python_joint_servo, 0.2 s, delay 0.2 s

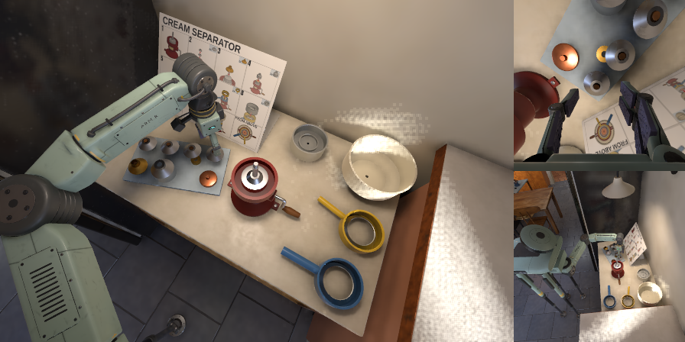R joints -73 101 86 83 -101 -95 14, 721 291 96, 0 0 -100, 42 91 0, 68. Torso joints 569. Base. Camera 473 -26 690, 38 23 -90, 58 -81 4
arm.servo_j([-1.274, 1.767, 1.496, 1.452, -1.762, -1.665, 0.239])
arm.gripper.move(0.068)
torso.move(0.569)
base.move(0.000, 0.000, 0.000)

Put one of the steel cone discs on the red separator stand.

arm.servo_j([-1.284, 1.737, 1.526, 1.497, -1.736, -1.624, 0.212])
torso.move(0.570)
